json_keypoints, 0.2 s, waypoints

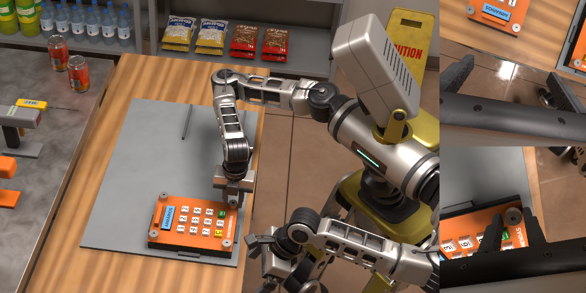R 347 -240 69, 0 0 -100, -68 73 0, 31. L 540 64 234, 33 -27 -90, -64 -77 0, 110. Base. Camera 1146 654 1472, -45 -55 -70, -79 61 3
{"right": {"points": [347.2, -240.8, 189.4, 364.3, -258.9, 69.4, 329.9, -221.8, 69.5]}, "left": {"points": [499.9, 97.4, 342.4, 498.4, 14.3, 234.2, 581.1, 114.6, 234.1]}, "base": [0.0, 0.0, 0.000]}

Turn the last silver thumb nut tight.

{"right": {"points": [347.2, -240.8, 189.3, 357.5, -256.2, 69.3, 336.8, -224.7, 69.4]}, "left": {"points": [499.9, 97.4, 342.3, 498.4, 14.3, 234.1, 581.1, 114.6, 234.0]}, "base": [-0.3, 0.0, 0.000]}
